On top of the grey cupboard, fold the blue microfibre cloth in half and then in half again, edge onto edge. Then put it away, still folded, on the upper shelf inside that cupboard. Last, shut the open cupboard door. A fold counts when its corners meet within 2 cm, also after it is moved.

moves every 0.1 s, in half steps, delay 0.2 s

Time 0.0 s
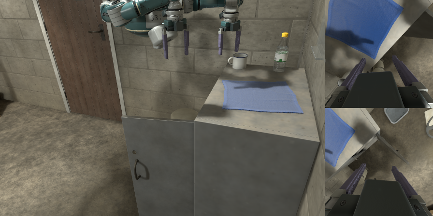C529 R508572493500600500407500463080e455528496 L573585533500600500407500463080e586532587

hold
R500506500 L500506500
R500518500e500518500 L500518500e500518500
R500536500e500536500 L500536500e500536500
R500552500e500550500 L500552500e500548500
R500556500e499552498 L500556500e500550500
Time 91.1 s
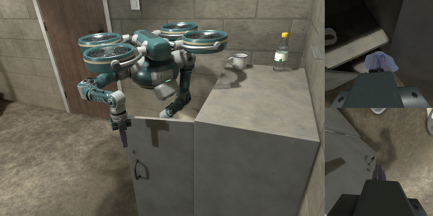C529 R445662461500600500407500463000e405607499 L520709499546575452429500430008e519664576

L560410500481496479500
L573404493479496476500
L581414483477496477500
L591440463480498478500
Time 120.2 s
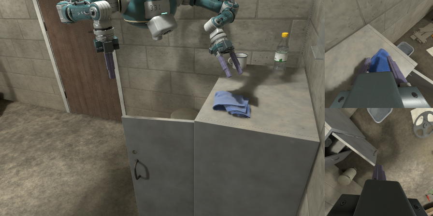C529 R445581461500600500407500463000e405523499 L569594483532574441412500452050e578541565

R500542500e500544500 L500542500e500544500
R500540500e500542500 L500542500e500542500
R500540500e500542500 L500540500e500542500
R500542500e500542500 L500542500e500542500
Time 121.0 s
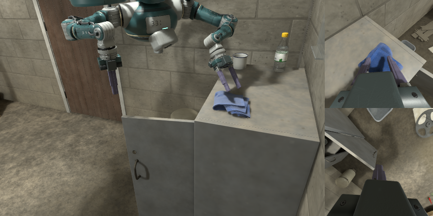C529 R445597461500600500407500463000e405539499 L569611483532574441412500452050e578557565

hold
hold
hold
L502502499500500500495
L506508491
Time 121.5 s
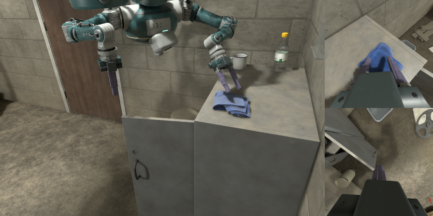C529 R445597461500600500407500463000e405541499 L569611483532574441412500452050e578559565

L511518480500500500482
L517532464501498502500
L523540455501498502487
L520542459500498500500
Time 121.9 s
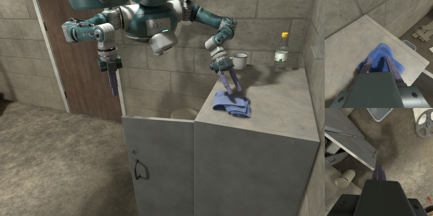C529 R445597461500600500407500463000e405541499 L570613480532574441412500452037e577560565

L515538473500498500500
L508530487
L504518495
L502508499
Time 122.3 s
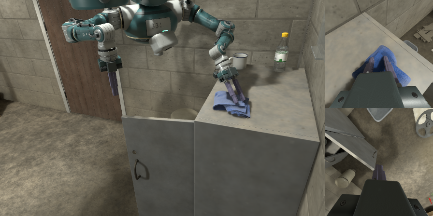C529 R445597461500600500407500463000e405541499 L574621474533575442413500451028e573563559

hold
hold
L500502500
L500508500
L500512500499500498500
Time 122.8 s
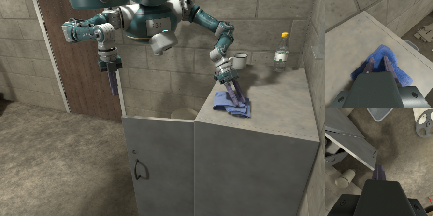C529 R445597461500600500407500463000e405541499 L574623473533575442413500451028e572564559

L498512501
L498510501
L500504500
hold
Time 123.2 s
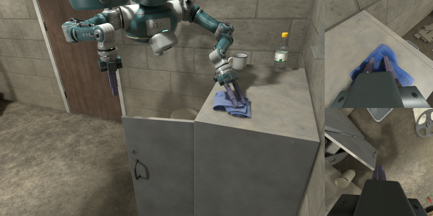C529 R445597461500600500407500463000e405541499 L574624473533574442413500451028e572565559

hold
L500502500
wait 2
L500504500
hold
L500502500
L500502500500500500490
L500502500500500500490
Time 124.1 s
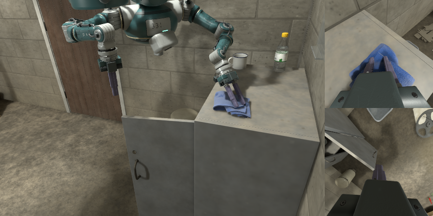C529 R445597461500600500407500463000e405541499 L574625473533574442413500451028e572566559

L500502500500500500490
hold
L500504500500500500490
L498504501500500500491
L498502501501500502493
L498502501501500502495
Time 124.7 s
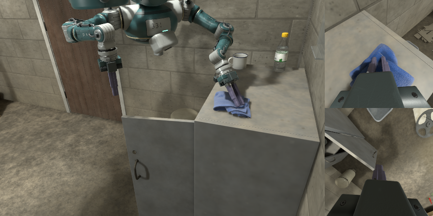C529 R445597461500600500407500463000e405541499 L574625473533574441413500451014e572566559

hold
L501504502
hold
hold
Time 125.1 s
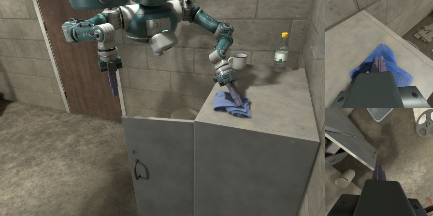C529 R445597461500600500407500463000e405541499 L574625473533574441413500451000e572566559

hold
hold
hold
L501504502
hold
hold
hold
hold
hold
hold
hold
hold
hold
hold
hold
L501504502
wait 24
L496504501502504499500
L488504501502516499500
L483502500503526501500
L478502500501530502500
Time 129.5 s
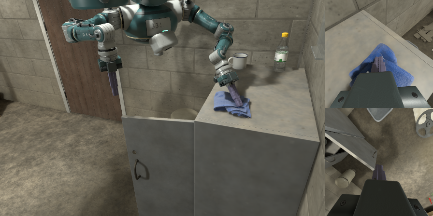C529 R446597461500600500407500463000e405541499 L574625473532574441412500452000e572566559

L477502499501532502500
L476504500500532500500
L478502500500532500500
L478502500500532500500
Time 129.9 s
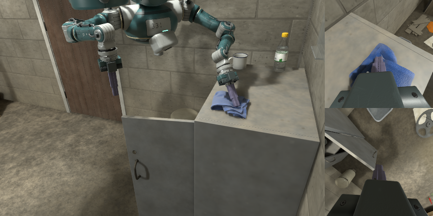C529 R446597461500600500407500463000e405541499 L570625473520574436404501470000e574564561

L478502500501532502500
L478504500501532502500
L478502500501532502500
L478502500500532500500
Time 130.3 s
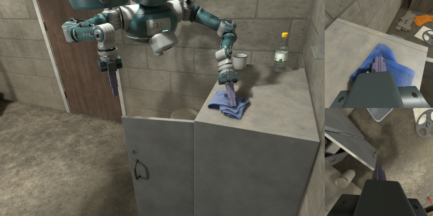C529 R446597461500600500407500463000e405541499 L566625473507574433400501491000e576562563

L477502499500532500500
L478504500500532500500
L478502500500532500500
L478502500500532500500
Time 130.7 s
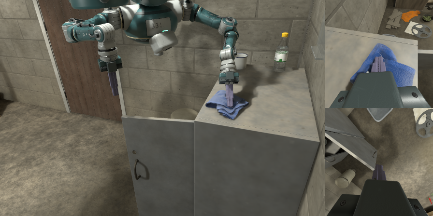C529 R446597461500600500407500463000e405541499 L563625472493574433401501512000e577560563

L476502500502532499500
L477502499502532499500
L481502501501526502500
hold
